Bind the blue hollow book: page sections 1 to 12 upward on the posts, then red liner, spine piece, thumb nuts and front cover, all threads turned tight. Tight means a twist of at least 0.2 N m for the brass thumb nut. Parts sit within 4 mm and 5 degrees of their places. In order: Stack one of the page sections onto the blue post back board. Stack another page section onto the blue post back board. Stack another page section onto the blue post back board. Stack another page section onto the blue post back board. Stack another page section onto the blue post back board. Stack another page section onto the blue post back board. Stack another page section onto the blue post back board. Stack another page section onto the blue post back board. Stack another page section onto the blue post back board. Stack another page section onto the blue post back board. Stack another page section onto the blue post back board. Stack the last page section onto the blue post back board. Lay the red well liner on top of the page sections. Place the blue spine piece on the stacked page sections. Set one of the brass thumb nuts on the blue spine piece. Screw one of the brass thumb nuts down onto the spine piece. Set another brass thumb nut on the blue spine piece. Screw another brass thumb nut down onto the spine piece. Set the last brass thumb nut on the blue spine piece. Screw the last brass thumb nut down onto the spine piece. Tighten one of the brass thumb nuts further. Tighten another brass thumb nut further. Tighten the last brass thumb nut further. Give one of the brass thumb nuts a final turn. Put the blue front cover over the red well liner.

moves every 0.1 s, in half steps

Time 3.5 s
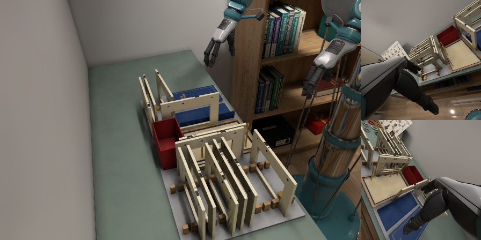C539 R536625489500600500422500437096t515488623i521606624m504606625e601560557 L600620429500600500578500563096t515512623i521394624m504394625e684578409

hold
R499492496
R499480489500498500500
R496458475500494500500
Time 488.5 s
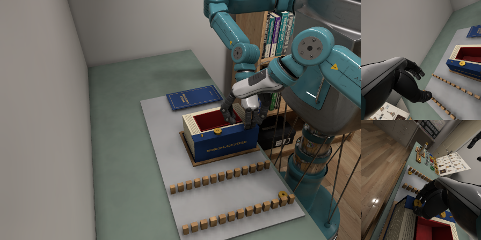C539 R554656434501600500488500401017t514531624i523564624m505563624e534587524 L539611384500600500599500484046t515484624i524423625m507423625e617593341

R501498498500570500500
R501498498499578502500
R501500498499588502500
R501500498499596502500e514532427
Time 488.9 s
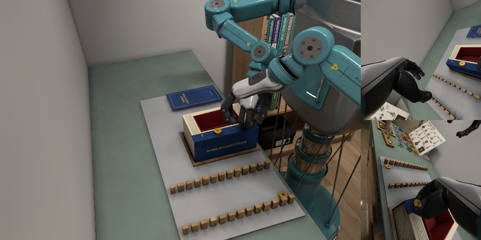C539 R554656434501600499435500424017t514531624i523564624m505563624e535596519 L539611384500600500599500484046t515484624i524423625m507423625e617593341

R501498498502598501500
R501498498502584501500
R501498498501564502500
R498498499499536502500
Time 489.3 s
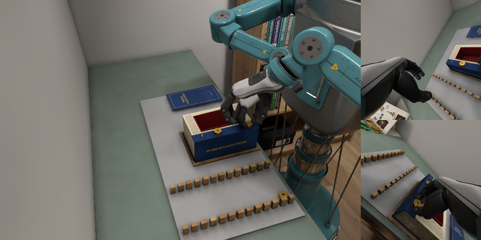C539 R555656434501600499406500466017t514531624i523564624m505563624e539602504 L539611384500600500599500484046t515484624i524423625m507423625e617593341

hold
hold
Rt502513497i499494499m500495498
R499500498502496501500t500504499i500498499m500498499
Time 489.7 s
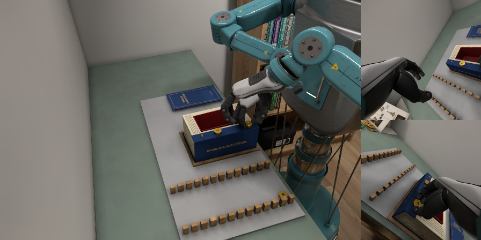C539 R555656434500600499404500471018t514531624i523564624m505563624e539603503 L539611384500600500599500484046t515484624i524423625m507423625e617593341

R499500498502482501500t500499500i500501500m500501500e493486510
R500500500500462500500i500502500m500502500
R500500500500434500500t500499499i500502500m500502500
R499500502500410500500t500498500i500503500m500503500e479468577
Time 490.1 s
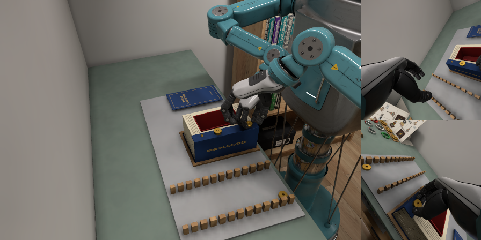C539 R555656433500600500416500446021t514529624i523566624m505565624e537599509 L539611384500600500599500484046t515484624i524423625m507423625e617593341

R499500502500402500500t500494500i500505500m500506500
R500500500500404500500t500494501i500505501m500507501
R500500500501414498500m501505501e492464548
R498500499499426498500i501501501
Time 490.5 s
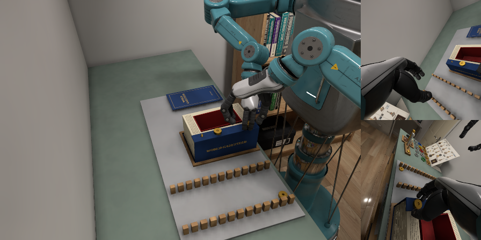C539 R555656434500600501469501405033t514523624i523571625m506571625e534592523 L539611384500600500599500484046t515484624i524423625m507423625e617593341

R498498499499434498500t501499500
R500500500501440498500
R500500500500446500500i500501500
R498500499500448500500
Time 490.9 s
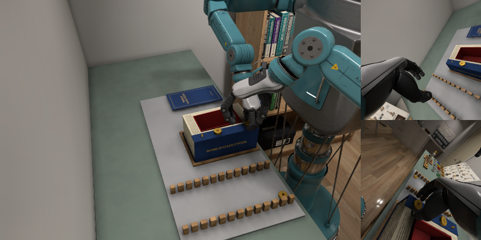C539 R555656434500600501518501402035t515522624i524572626m506572625e534585524 L539611384500600500599500484046t515484624i524423625m507423625e617593341

R498500499500444500500
R500500500498438499500
R500500500500432500500
R500500500500424500500
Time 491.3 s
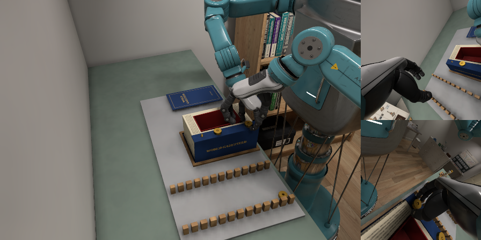C539 R554656434500600501560500420035t515522624i524572626m506572625e534591521 L539611384500600500599500484046t515484624i524423625m507423625e617593341

R502500499500414500500
R502500501500408500500e515526429
R500500500500402500500
R501500498500402500500
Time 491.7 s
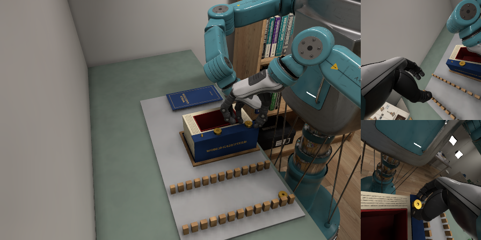C539 R554656434501600500597499476035t515522624i524572626m506572625e537598507 L539611384500600500599500484046t515484624i524423625m507423625e617593341

R501500498502420501500
R500500500501442502500t500502500i500497500m500497500
R499502502501468502500t500508500i500491500m500491500
R499502502501488502500t500512500i500487500m500488500
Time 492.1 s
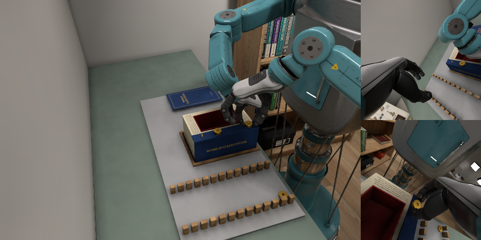C539 R555656433501600500599499512029t515524624i524569626m506569626e542598495 L539611384500600500599500484046t515484624i524423625m507423625e617593341

Rt500511500i500492500m500492500
R501500498499502502500t500503499i499500499m500500499
R501500498500504500500t501510496i499499498m500498497
R500500500500508500500t501517493i499494497m499494495
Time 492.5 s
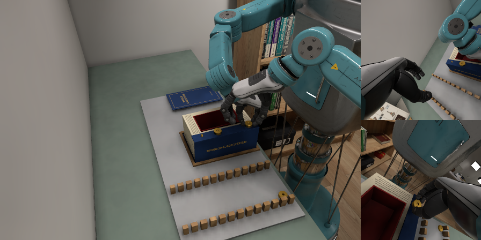C539 R554656434500600501599500511019t516529624i523563625m507564625e542598495 L539611384500600500599500484046t515484624i524423625m507423625e617593341

R502500501500526500500t501517494m499493497
R502500501500548500500t501518494i499491498m499491497
R502500501500574500500
R501500498500592500500m500491497
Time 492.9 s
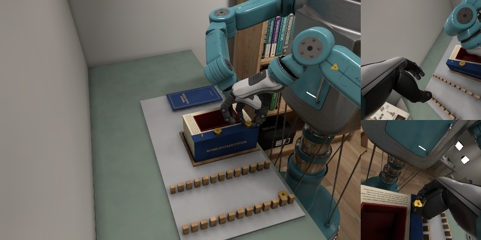C539 R554656434500600501595501469017t515530624i524561625m506563624e538600504 L539611384500600500599500484046t515484624i524423625m507423625e617593341

R500498500498596499500
R500500500498592499500e482484580
R498500499500586500500
R498500499500580500500
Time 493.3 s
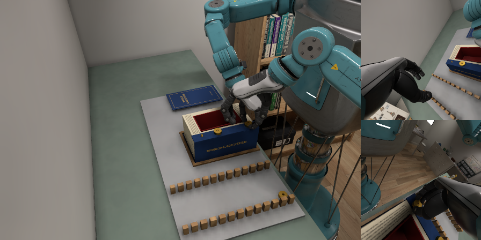C539 R554656434500600501557501418017t515530624i524561625m506563625e534597520 L539611384500600500599500484046t515484624i524423625m507423625e617593341

R500500500498570499500
R500500500499562498500
R498500499501558498500
R500500500500556500500
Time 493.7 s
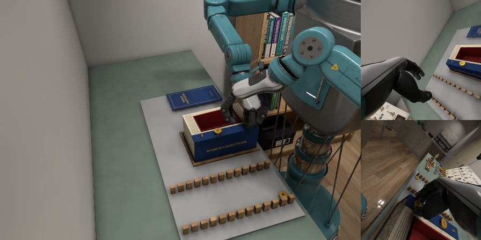C539 R555656434500600500515500401017t515530624i524561625m506563625e534591525 L539611384500600500599500484046t515484624i524423625m507423625e617593341

R500500500500556500500
R500500500500558500500
R500500500500564500500
R498500499500572500500e505530476
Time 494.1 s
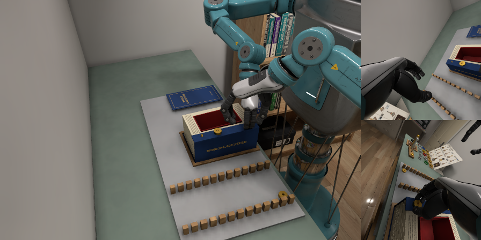C539 R555656434500600500471500404017t515530624i524561625m506563625e534595525 L539611384500600500599500484046t515484624i524423625m507423625e617593341

R498500499500586500500
R500500500500596500500e511530436
R500500500500602500500
R500500500500600500500
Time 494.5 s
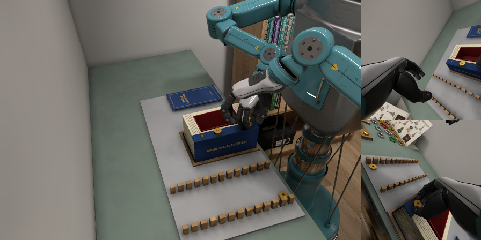C539 R554656433501600499416500446017t515530624i524561625m506563625e536602513 L539611384500600500599500484046t515484624i524423625m507423625e617593341

R499500502502584501500e527526427
R499500502502564501500
R499500502502536501500
hold
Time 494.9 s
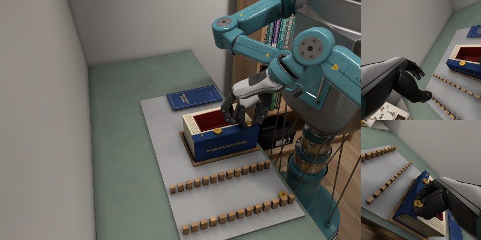C539 R554656433500600499402500482017t515530624i524561625m506563625e541606501 L539611384500600500599500484046t515484624i524423625m507423625e617593341

hold
Rt502514496i499494498m500493497
R500500500500494500500t500505499i500498499m500498499
R500500500500480500500t500499500i500501500m500501500
